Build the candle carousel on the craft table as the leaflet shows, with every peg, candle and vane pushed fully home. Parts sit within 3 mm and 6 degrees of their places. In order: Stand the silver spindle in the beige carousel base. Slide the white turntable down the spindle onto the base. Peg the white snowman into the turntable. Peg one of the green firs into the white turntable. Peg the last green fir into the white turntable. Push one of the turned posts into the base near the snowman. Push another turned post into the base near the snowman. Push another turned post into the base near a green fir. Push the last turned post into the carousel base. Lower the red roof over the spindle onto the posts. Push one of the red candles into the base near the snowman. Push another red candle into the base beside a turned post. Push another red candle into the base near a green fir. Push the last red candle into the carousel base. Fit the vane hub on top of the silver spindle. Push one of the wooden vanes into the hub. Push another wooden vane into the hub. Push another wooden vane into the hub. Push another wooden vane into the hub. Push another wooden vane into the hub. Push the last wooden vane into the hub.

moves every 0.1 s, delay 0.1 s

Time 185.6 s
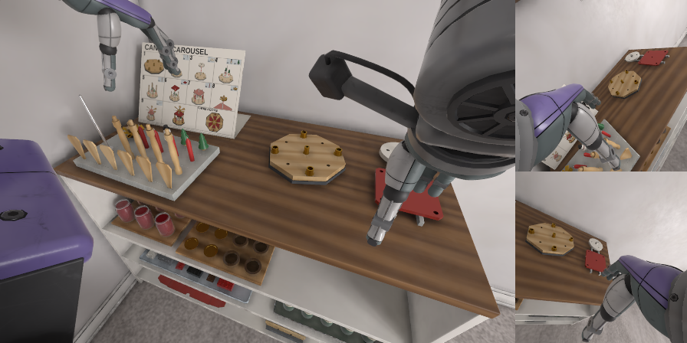C540 R542550298500600500570500571096t515488623i521606624m504606625r487607622e588508239 L452531357500600500430500429096t515512623i521394624m504394625r487393622e390506286 E544540

hold
R500497500 L500497500
R500489500e499490499 L500489500e499492500
R500480500e498481497 L499481499e498484500
R500476500501500499500e497477496 L499477499e498481501
R500479500e498479496 L500478500500500500500e498482502
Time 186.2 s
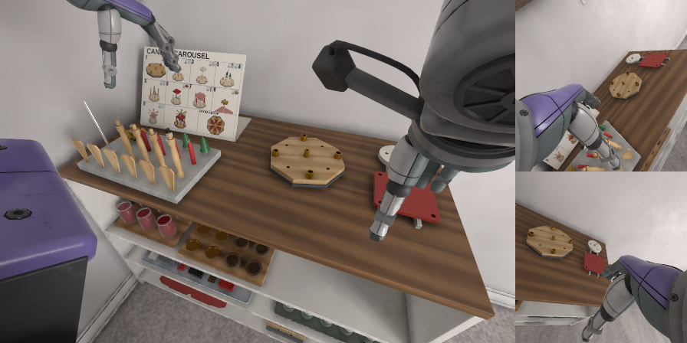C540 R543549299500600500570500571096t515488623i521606624m504606625r487607622e588508239 L452530358500600500430500429096t515512623i521394624m504394625r487393622e391508287 E544540

R500485500500500500500e499482497 L501484501e498482501
R500494500499500501500e500490498 Le499488501
hold
R500501500
hold
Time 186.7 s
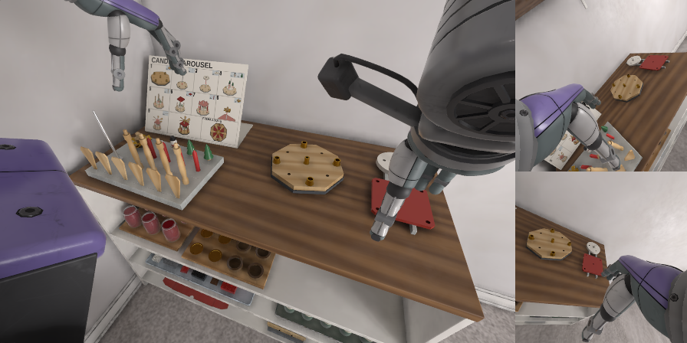C540 R544551300500600500570500571096t515488623i521606624m504606625r487607622e589508239 L454532359500600500430500429096t515512623i521394624m504394625r487393622e392508289 E544540

R500499500
hold
B504503506
B513509520
B523516536
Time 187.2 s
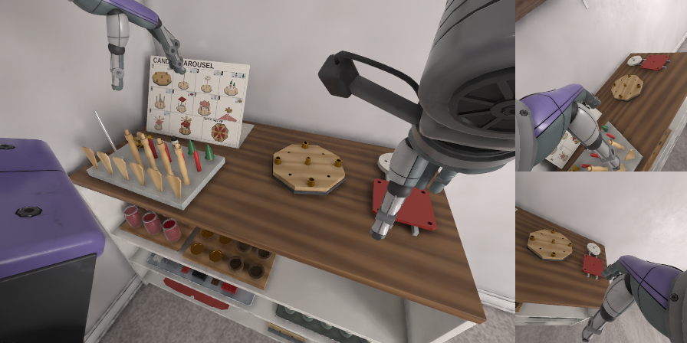C540 R544550300500600500570500571096t515488623i521606624m504606625r487607622e589508240 L454531359500600501430501429096t515512623i521394624m504394625r487393622e392508290 E544540

B532523550
B539528561
B543532569
B544533571
B543532568
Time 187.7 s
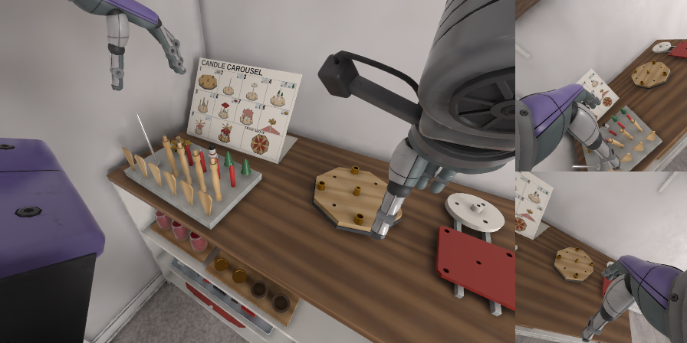C540 R544551300500600500570500571096t515488623i521606624m504606625r487607622e588508239 L454531359500600500430500429096t515512623i521394624m504394625r487393622e391508289 E544540

B540530564
L500500500 B534526555
B525519541
B516511525
B506504510
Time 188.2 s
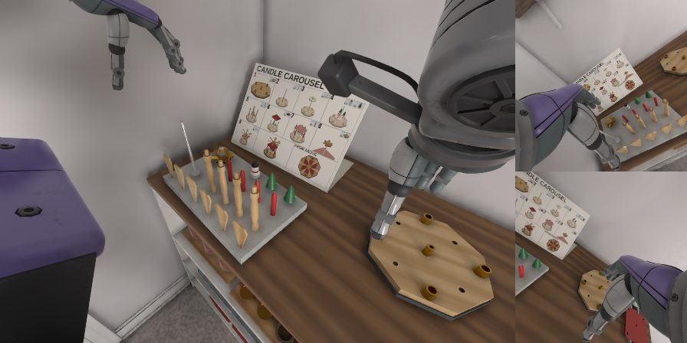C540 R544551300500600500570500571096t515488623i521606624m504606625r487607622e589508236 L454532359500600500430500429096t515512623i521394624m504394625r487393622e392508288 E544540

hold
hold
hold
hold
hold
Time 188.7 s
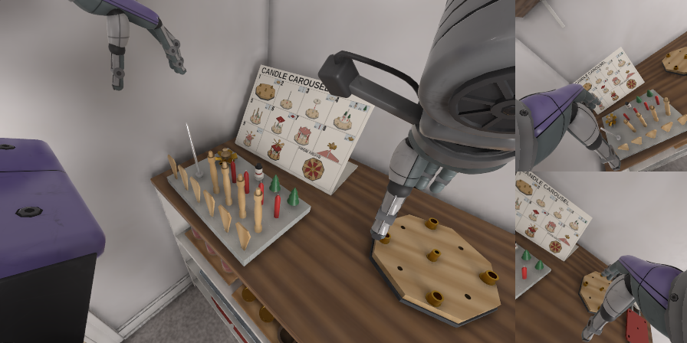C540 R544551300500600500570500571096t515488623i521606624m504606625r487607622e589508239 L454531359500600500430500429096t515512623i521394624m504394625r487393622e392508289 E544540

hold
hold
E497500
E479498
E449494
E417490
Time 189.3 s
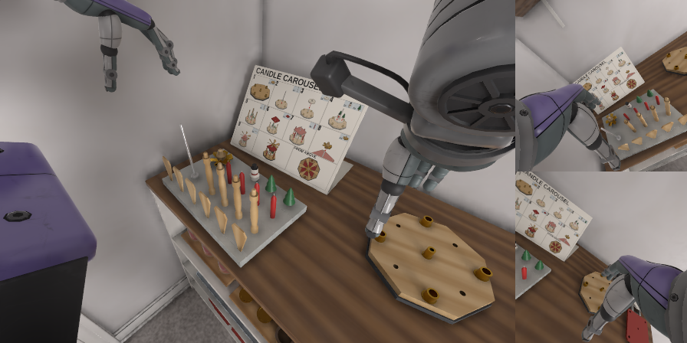C540 R541551302500600500567500574096t515488623i521606624m504606625r487607622e588508243 L448531357500600500433500426096t515512623i521394624m504394625r487393622e389508285 E541540

E395488
E393488
E411490
E443493
hold
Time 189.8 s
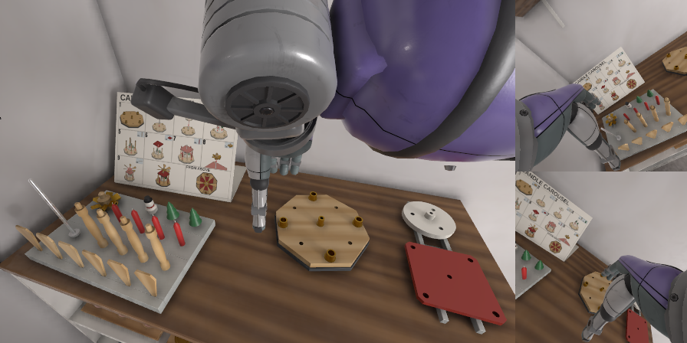C536 R502552313500600500523500597096t515488623i521606624m504606625r487607622e571509284 L394533316500600500477500403096t515512623i521394624m504394625r487393622e377509224 E513537

hold
hold
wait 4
Li499500500m500507500r500502500
Li497500500m500533494r500520501
Li495500500m501555473r501551487
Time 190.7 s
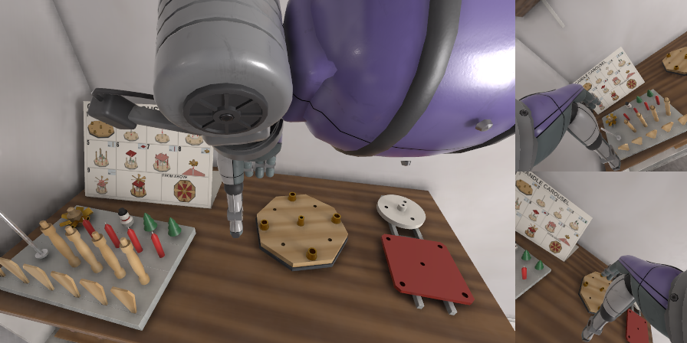C536 R497552312500600500517500599096t515488623i521606624m504606625r487607622e568509288 L388533309500600500483500401096t515512623i521394624m504395625r487394622e378509216 E509536

Li495500500m502550457r502562457
Lm502527461r502541448
hold
Lm500502493r501501484
Lm500500495
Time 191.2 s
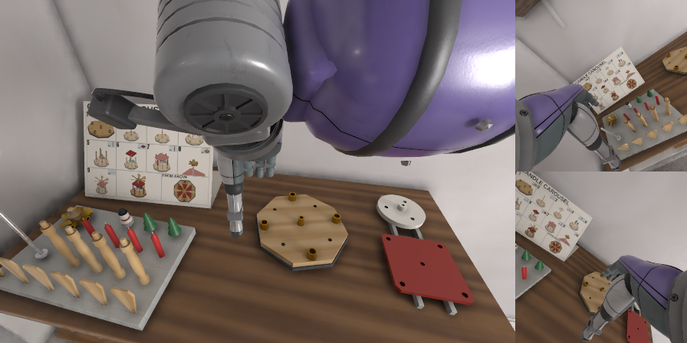C536 R497552312500600500517500599096t515488623i521606624m504606625r487607622e568509288 L388533309500600500483500401072t515512623i515395624m506457579r490460570e378509216 E509536

Lr500500497
hold
hold
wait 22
R506494502500504500500e503490496 L503498507500501500500t500495502i500510502
R514487504500509500500e507477490 L508494515501503500500t500490502i500516502
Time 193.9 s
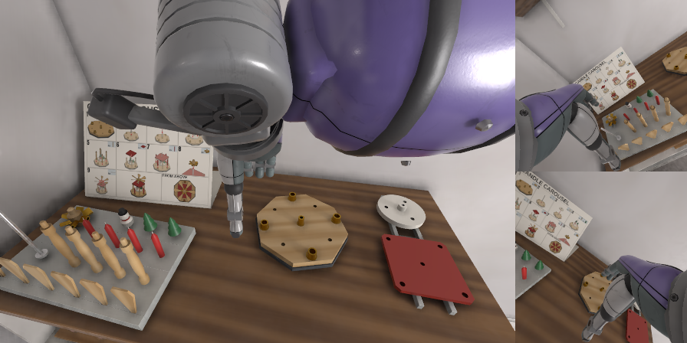C536 R497552312500600500517500599096t515488623i521606624m504606625r487607622e568509288 L388533309500600500483500401072t515512623i515395624m506456575r490460566e378509216 E509536

R523479506499515500500e509465483 L514488525502505500500t500489501i500516501
R528475508498519500500e509461479 L518484531503506500500t500488500i500511500
R526476508499517500500e508471482 L517485530503506498500t500490500i500511500
R523480507500513500500e508484488 L515487527502505497500t500489500i500512500
R521483505499510499500 L515488525502504496500t500489500i500511500
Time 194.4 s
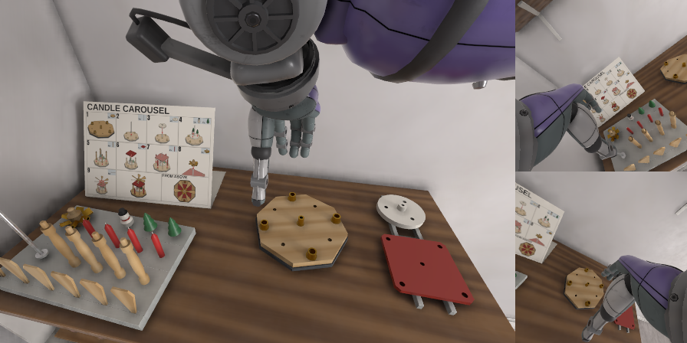C536 R508542315499600499541501591096t515488623i521606624m504606625r487607622e572494280 L396527322501600504475504403045t515496625i515416626m506456575r490460566e375512232 E509536

R521482506499509499500 L514489524503503495500t500490500i500512500e501506528
R527478507 L514493531503502489500t500490500i500506500e505491522
R532474508 L514497539503502483500t500491500i500506500e507483518
R537471510501494500500 L506512538503498478500t500490500
R540471512501485500500 L490534530501493475500t500492498i501513497m500500499r500500499
